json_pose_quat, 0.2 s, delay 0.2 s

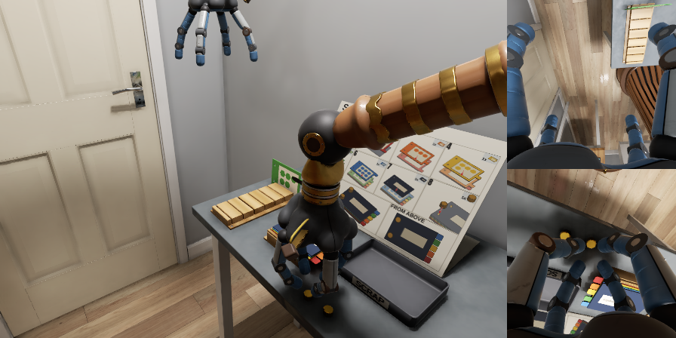R 469 63 48, 0 0 -100, 39 92 0, 34, tips 0 -27 179, 27 0 178, 0 27 179, -28 0 179. L 589 582 392, -1 0 -100, 64 -77 0, 195, tips 0 110 179, 110 0 179, 0 -110 179, -110 0 179. Base. Camera 122 -224 496, 53 72 -45, 80 -60 0
{"right": {"position": [0.469, 0.063, 0.048], "rotation": [0.000, 0.199, 0.980, 0.001], "gripper": 0.034, "thumb": [0.000, -0.027, 0.179], "index": [0.027, 0.000, 0.178], "middle": [0.000, 0.027, 0.179], "ring": [-0.028, 0.000, 0.179]}, "left": {"position": [0.589, 0.582, 0.392], "rotation": [0.000, -0.940, -0.342, 0.003], "gripper": 0.195, "thumb": [0.000, 0.110, 0.179], "index": [0.110, 0.000, 0.179], "middle": [0.000, -0.110, 0.179], "ring": [-0.110, 0.000, 0.179]}, "base": [0.000, 0.000, 0.000]}

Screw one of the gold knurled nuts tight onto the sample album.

{"right": {"position": [0.464, 0.060, 0.018], "rotation": [-0.001, 0.225, 0.974, -0.001], "gripper": 0.035}}
